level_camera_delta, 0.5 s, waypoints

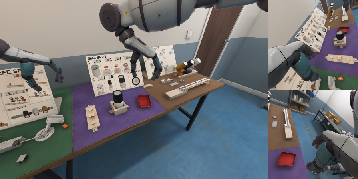R 48 202 431, 1 100 0, 97 -1 -26, 74, tips 22 11 153, 34 107 155, 9 105 155. L -402 229 397, 0 100 -1, -40 -1 -92, 66, tips 21 -14 153, 34 -101 155, 9 -101 154. Base. Camera 1260, 0 56 83, 100 0 0

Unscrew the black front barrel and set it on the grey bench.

R438510509500600500497t500501500i500498500m500499500 L498502500500501500492t499495500i500503500m500503500 B500500500
